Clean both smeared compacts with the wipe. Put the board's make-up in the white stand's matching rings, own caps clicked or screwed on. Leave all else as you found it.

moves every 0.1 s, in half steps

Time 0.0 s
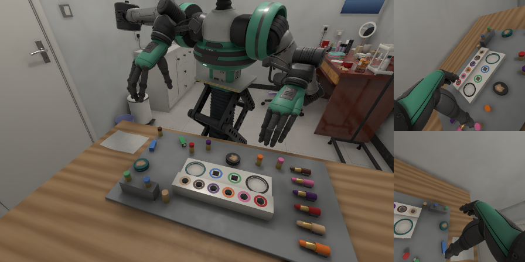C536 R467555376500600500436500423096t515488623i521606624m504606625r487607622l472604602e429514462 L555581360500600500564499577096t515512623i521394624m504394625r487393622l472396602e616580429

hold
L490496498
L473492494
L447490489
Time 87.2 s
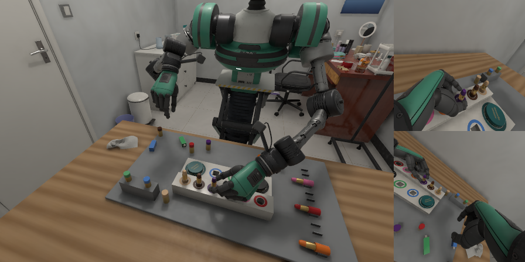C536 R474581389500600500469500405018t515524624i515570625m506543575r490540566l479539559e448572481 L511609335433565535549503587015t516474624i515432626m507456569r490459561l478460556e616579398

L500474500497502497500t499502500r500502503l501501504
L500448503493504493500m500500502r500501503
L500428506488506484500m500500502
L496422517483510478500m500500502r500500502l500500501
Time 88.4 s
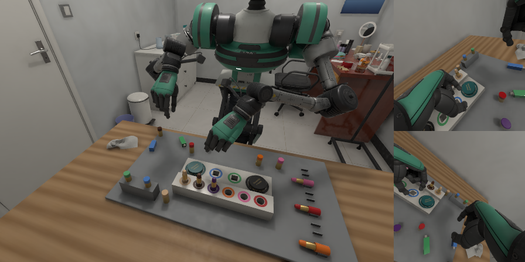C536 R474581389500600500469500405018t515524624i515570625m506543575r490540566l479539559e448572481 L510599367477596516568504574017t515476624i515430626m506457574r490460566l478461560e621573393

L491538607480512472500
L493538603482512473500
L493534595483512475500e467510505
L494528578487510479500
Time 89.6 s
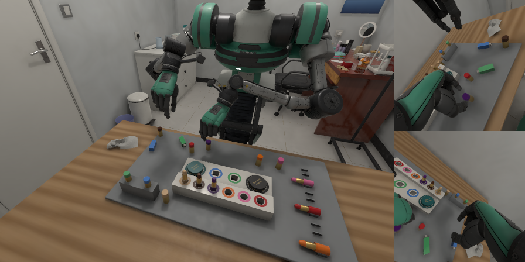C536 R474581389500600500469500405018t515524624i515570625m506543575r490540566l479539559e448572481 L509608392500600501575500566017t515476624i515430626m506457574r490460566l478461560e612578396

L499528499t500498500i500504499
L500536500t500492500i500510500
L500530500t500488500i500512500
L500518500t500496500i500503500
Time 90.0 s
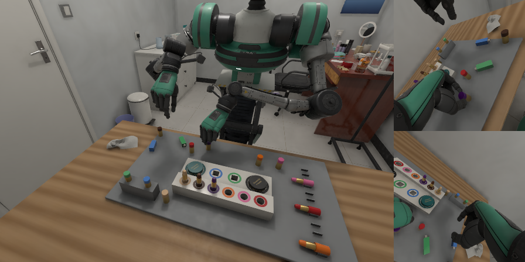C536 R474581389500600500469500405018t515524624i515570625m506543575r490540566l479539559e448572481 L509615392500600501575500566007t515470625i515438626m506457574r490460566l478461560e613579398

Lt501495499i501505498m500500499r500500499l501500499
Lt501491497i502509496m500500497r500500497l501500497
Lt501489496i502511496
Lt501490497m500500497r500500497
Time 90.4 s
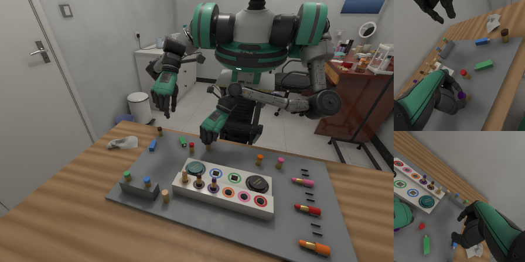C536 R474581389500600500469500405018t515524624i515570625m506543575r490540566l479539559e448572481 L509615392500600501575500566006t515469624i516439625m506456572r490460563l479461557e613579398

Lt501489497i501510497m500500497r500500497l501500497
Lm500500497
Lm500500497r500500497
Lm500500497r500499497l500500498
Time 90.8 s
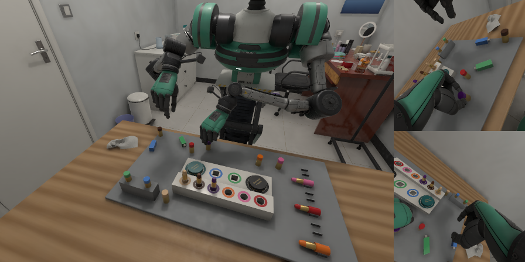C536 R474581389500600500469500405018t515524624i515570625m506543575r490540566l479539559e448572481 L509615392500600501575500566006t515469624i515439625m507456568r490460560l479461554e613579398

hold
Lm500500497r500499498l500499498
L500490497
L500472492m500500497r500499498
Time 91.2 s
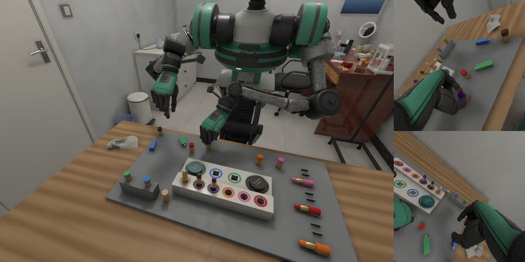C536 R474581389500600500469500405018t515524624i515570625m506543575r490540566l479539559e448572481 L509614391500600501575500566006t515469624i515439625m507456565r490459558l479460552e613579398

L500452470
L502440442m500499498l500499499
L502438418r499499499e496460463
L502438407
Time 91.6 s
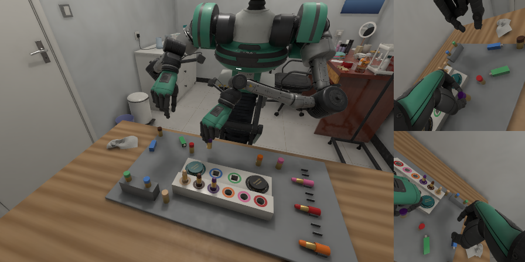C536 R474581389500600500469500405018t515524624i515570625m506543575r490540566l479539559e448572481 L509603379500600501575500566007t515469624i515439625m507455563r490458556l478459551e612574393

L503438404
L504438402
L503438404
L501438402
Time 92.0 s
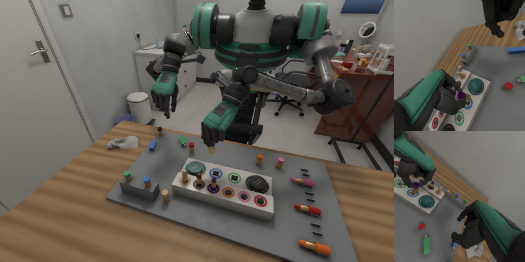C536 R474581389500600500469500405018t515524624i515570625m506543575r490540566l479539559e448572481 L510591360500600501576499566007t515469624i515439625m507455563r490458556l478459551e611566387

L501440402
L504442400
L502466407
L503508419
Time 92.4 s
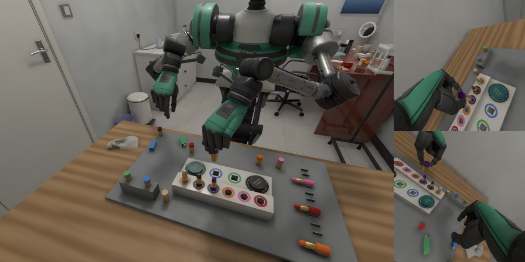C536 R474581389500600500469500405018t515524624i515570625m506543575r490540566l479539559e448572481 L510582341500600501576499565007t515469624i515439625m507455563r490458556l478459551e606559382

L502542442
L502550472
L500538492
L501520501
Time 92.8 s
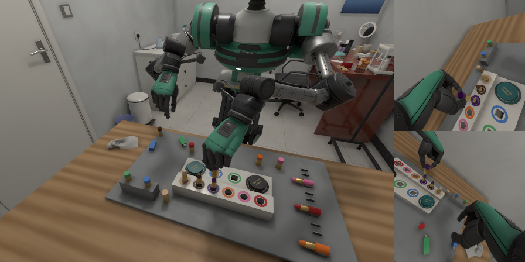C536 R474581389500600500469500405018t515524624i515570625m506543575r490540566l479539559e448572481 L510590335500600501576499565007t515469624i515439625m507455563r490458556l478459551e605560383

hold
hold
hold
hold
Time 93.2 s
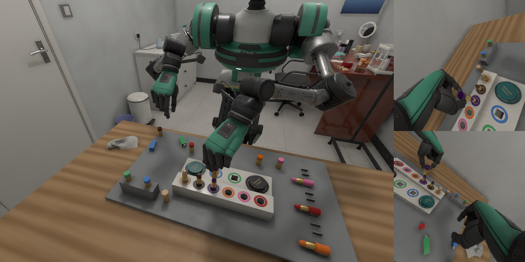C536 R474581389500600500469500405018t515524624i515570625m506543575r490540566l479539559e448572481 L510591335500600501576499565007t515469624i515439625m507455563r490458556l478459551e605560383

L499506501
L499514501
L499520501501500499500
L500524500
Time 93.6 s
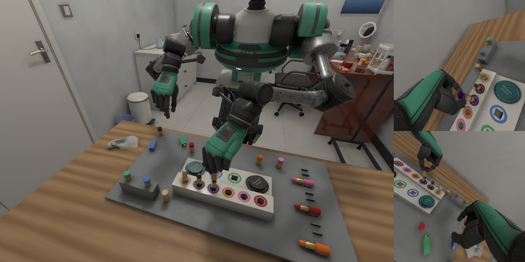C536 R474581389500600500469500405018t515524624i515570625m506543575r490540566l479539559e448572481 L510594335501600501576499566007t515469624i515439625m507455563r490458556l478459551e605561384

L500530500e504504502
L500538500
L501534499
L501528501
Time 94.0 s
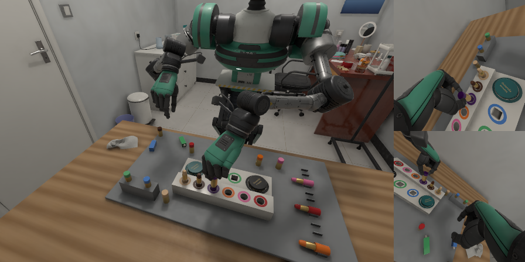C536 R474581389500600500469500405018t515524624i515570625m506543575r490540566l479539559e448572481 L510600335501600501576498566007t515469624i515439625m507455563r490458556l478459551e606562384

L501516501
hold
hold
L500502500t501494499i501505499
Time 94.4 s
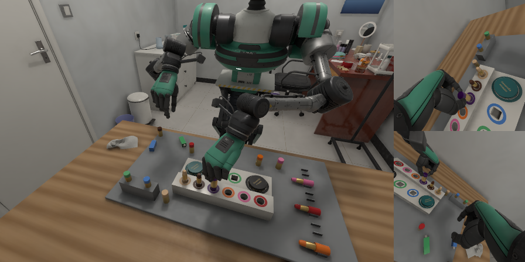C536 R474581389500600500469500405018t515524624i515570625m506543575r490540566l479539559e448572481 L510602335501600501576499565007t515469624i515439625m507455563r490458556l478459551e606563385

Lt500501500i500501500
Li500499500
L500502500t500502500i500498500
L500502500t500502500i500498500
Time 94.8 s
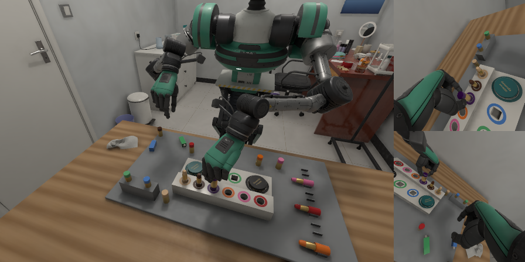C536 R474581389500600500469500405018t515524624i515570625m506543575r490540566l479539559e448572481 L510602335501600501576499566010t515471624i515437625m507455563r490458556l478459551e606563385

Li500498500
Li500498500m500500502r500501501l500501501
Lr500503503l500501504
L500488500i499498500m500501507r500501506l500501503
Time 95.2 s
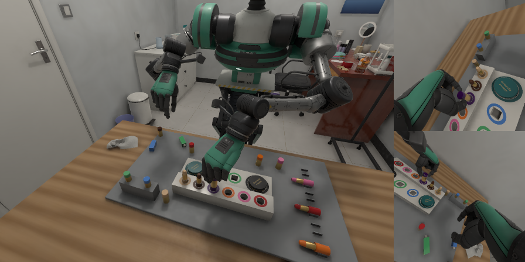C536 R474581389500600500469500405018t515524624i515570625m506543575r490540566l479539559e448572481 L510602335501600501576499566012t515472624i515435625m507455564r490460558l478460554e606563385

L500480500t500497500i499502500m500501510r500501509l501501507
L500474500t500495500i500504500
L500478500r500500504
L500486500t500496500i500505500
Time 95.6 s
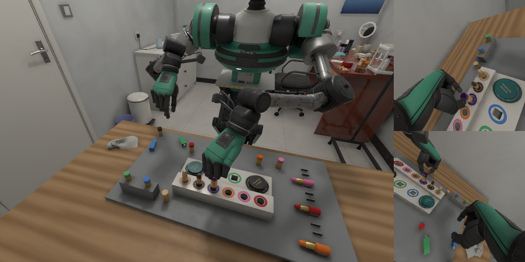C536 R474581389500600500469500405018t515524624i515570625m506543575r490540566l479539559e448572481 L510598335501600501576499566006t515468624i515438625m507456574r490460566l479461559e606562384

L500494500t500497500i500505500
Lt500497500i500505500
L500500500t501500500i500502500
L500508500t501495499i501506498m500500499r500500499l500500499
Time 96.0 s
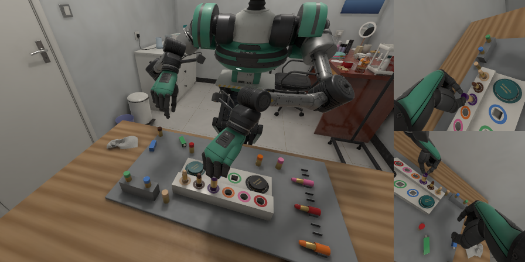C536 R474581389500600500469500405018t515524624i515570625m506543575r490540566l479539559e448572481 L510597335501600501576499566001t515465624i516442626m507456574r490460566l479461559e605562384

L500516500t500499500i500501500m499500500r500499500l500501500
L501522501t500497499i501504499
L501524501t500493498i501508498m500500498r500500498l500500499
L504532502t501486495i502513495m500500497r500500497l501499497
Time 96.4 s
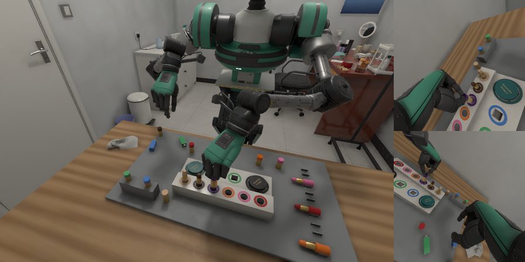C536 R474581390500600499469499405018t515524624i515570625m506543575r490540566l479539559e448572481 L509599335500600501576500565000t516464624i516446625m506456573r490459566l478461559e605563384

L503538500i502513494
L506538500i502512495m500500497r500500497l501499497
Lt501487496i502511496m500500497r500500497
L506536500i502512495m500500497l500500498
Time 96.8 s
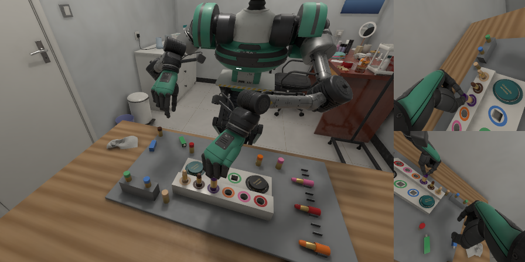C536 R475581390500600499469499405018t515524624i515570625m506543575r490540566l479539559e448572481 L509599335499600500576501565000t515464624i516446625m506456569r490460561l479460555e605563385

Lm500500497r500500497l500500498
Lt501488496i502511496m500500497l500499498
hold
Lt501489496i502510496m500500497r500499498l500499498
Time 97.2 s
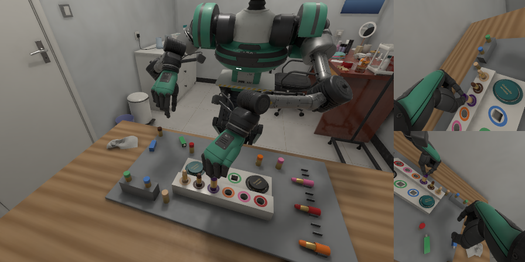C536 R475581390500600499469499405018t515524624i515570625m506543575r490540566l479539559e448572481 L509599335499600500576501565000t515464624i517447625m506456566r490460559l479459553e605563385

L506528500t501491497i501507497m500500499l500500499
L506512500t500498499i500499499m500500502r500500502l500500502
L506492500500498494500t500507501i499489501m500501508r500501507l501502505
L506470500497496494500t500510501i499486501m500500505l500501504
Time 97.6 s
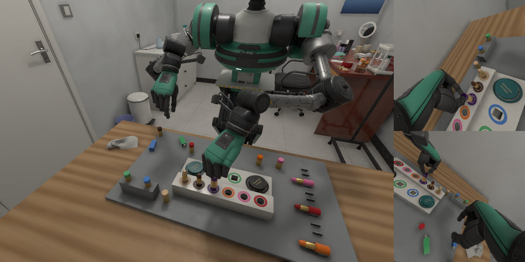C536 R474581389500600500469500405018t515524624i515570625m506543575r490540566l479539559e448572481 L510598335502600500575499566002t515466624i516441625m506456570r490460562l479460556e605563384

L512454495492492488500t500511501i499486501
L523448487488486481500i499494500m500500502r500500502l500500502
L540466475484482476500i499498500m500501503r500500502
L557492462482480473500
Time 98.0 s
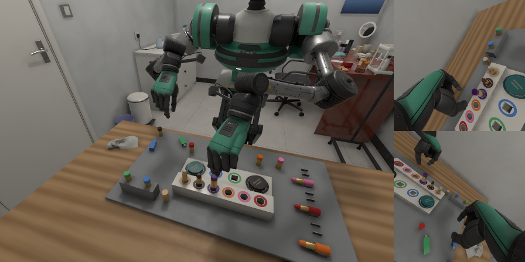C536 R474581390500600499469500405018t515524624i515570625m506543575r490540566l479539559e448572481 L516590331514599492568496573015t515475624i515432625m506457573r490460566l478461558e604558382

L573520453483480472500m500500502l500500502e520486493
L581532449484482474500
L585538448484482474500i500501500
L584542449483482475500t500499500
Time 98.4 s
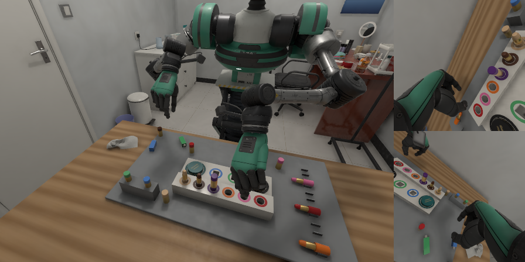C536 R474581389500600500469500405018t515524624i515570625m506543575r490540566l479539559e448572481 L533596321533593484557493582016t515475624i515432625m506457574r490460566l478461560e609556381

L584542449482482473500
L582542448482482473500
L584540447483480475500
L584540447483482475500e506498500
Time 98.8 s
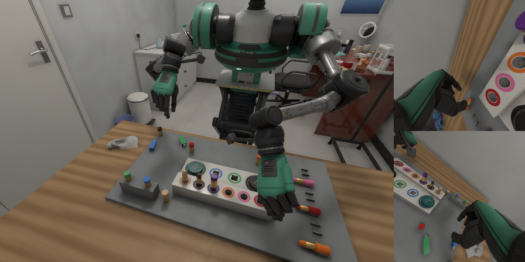C536 R474581389500600500469500405018t515524624i515570625m506543575r490540566l479539559e448572481 L548603311549585480546495589014t515474624i515432625m506457574r490460566l478461560e612558382

L581538449484482476500
L573534453484484476500
L560532462488486481500
L543522473491492487500
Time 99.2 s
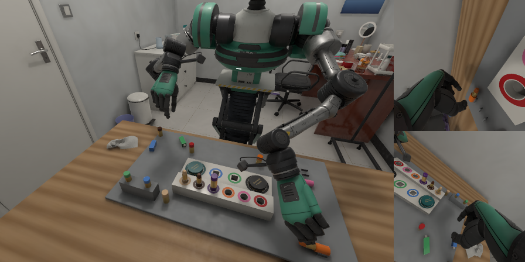C536 R474581389500600500469500405018t515524624i515570625m506543575r490540566l479539559e448572481 L564611301565573478534498594014t515474624i515432625m506457574r490460566l478461560e611558382

L525512483493496493500
hold
hold
hold
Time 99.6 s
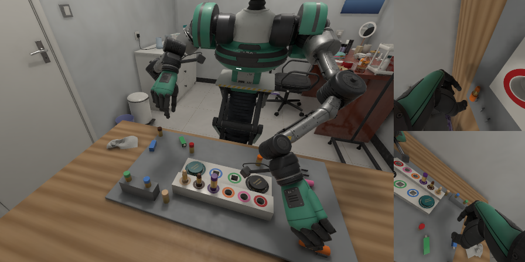C536 R474581389500600500469500405018t515524624i515570625m506543575r490540566l479539559e448572481 L566612299567571477533499594014t515474624i515432625m506457574r490460566l478461560e610558382

L500500500
hold
hold
hold
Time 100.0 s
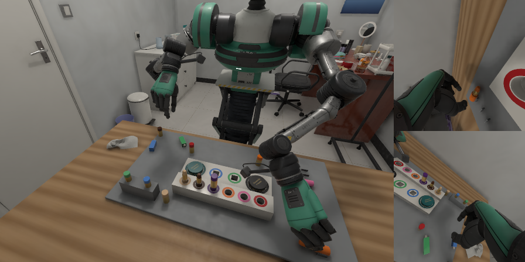C536 R474581389500600500469500405018t515524624i515570625m506543575r490540566l479539559e448572481 L566612299567571477533499594014t515474624i515432625m506457574r490460566l478461560e610558382

L499516501500498500500
L499532501
L499544501
L499544501t500497500i500502500
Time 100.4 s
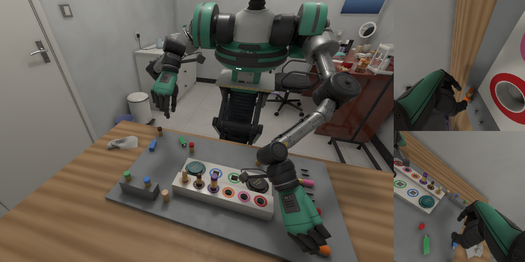C536 R474581389500600500469500405018t515524624i515570625m506543575r490540566l479539559e448572481 L566618299567571478532499595014t515474624i515432625m506457574r490460566l478461560e608560383

L499538501499498499500t500495500i500504500
L499528501i500504500
L500516500500500500500t499496500i500504500
Lt499496500i500504500
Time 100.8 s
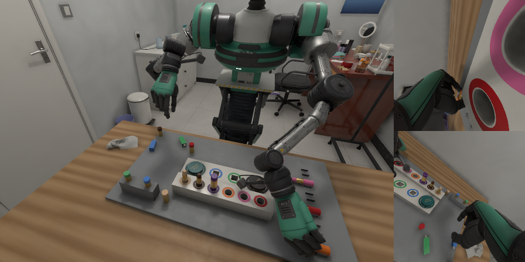C536 R474581389500600500469500405018t515524624i515570625m506543575r490540566l479539559e448572481 L566623299567571478532499595007t515469624i515436625m506457574r490460566l478461560e605562384

Lt499496500i500504500
Lt500496500i500505500
Lt501500500i500505500
Lt501496499i501504499r500500499
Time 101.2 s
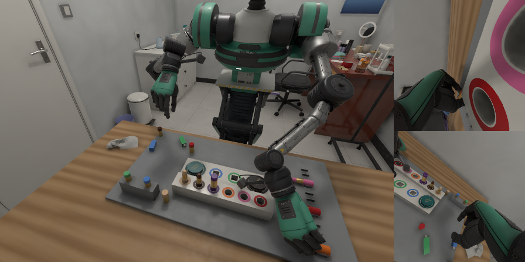C536 R474581389500600500469500405018t515524624i515570625m506543575r490540566l479539559e448572481 L566623299567571478532499595004t515467625i515440626m506457574r490460566l478461560e605562384

Lt501492497i501507497m500500497r500500498l501500498
Lt501487496i502509496r500500497
Lm500500497r500500497l501500497
Li502510497m500500497r500500497
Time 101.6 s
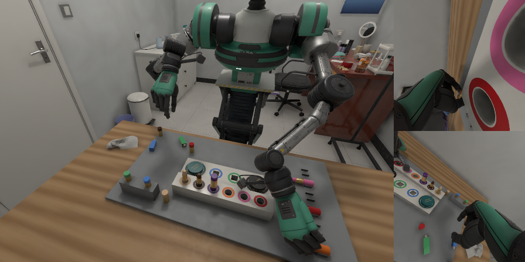C536 R474581389500600500469500405018t515524624i515570625m506543575r490540566l479539559e448572481 L566623299567571478532499595002t515466624i516440625m506456571r490460563l479460557e605562384

Lm500500497r500500497l501500498
L499490501m500500497r500500497l500500498
L499474501501500504500
L491460508505502512500m500500497r500500497l500500498
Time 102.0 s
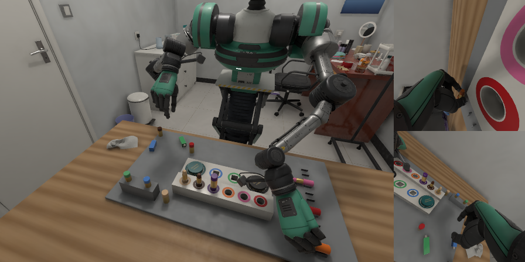C536 R474581389500600500469500405018t515524624i515570625m506543575r490540566l479539559e448572481 L565620300566572478532499595002t515465624i516440625m507456568r490460560l479460555e606562384

L481456517510502523500e539484489
L467456527515502532500m500500497r500499497l500499498
L460456528516502536500
L457458530516504536500m500499497l500499498
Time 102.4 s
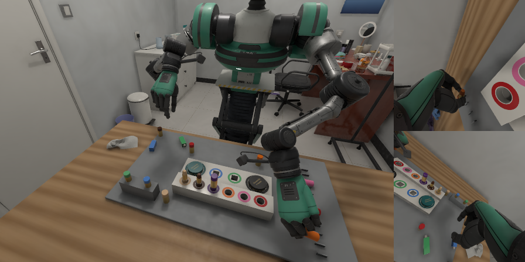C536 R474581389500600500469500405018t515524624i515570625m506543575r490540566l479539559e448572481 L559613304551584484534497594002t515465624i516440625m507456565r491460557l479460553e614559383

L459460532515504538500
L457462533515504538500r499499499l500499499
L457462533516502536500
L456464532516504536500
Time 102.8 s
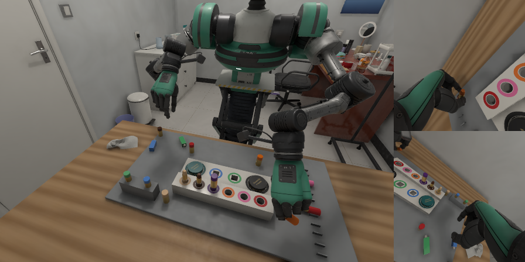C536 R474581389500600500469500405018t515524624i515570625m506543575r490540566l479539559e448572481 L549605312525597494537496593003t515465624i516440625m507455563r490459556l478458551e619559383

L456462532516504536500r500498499
L457466533516504536500
L457468533516502536500
L459472532515502535500
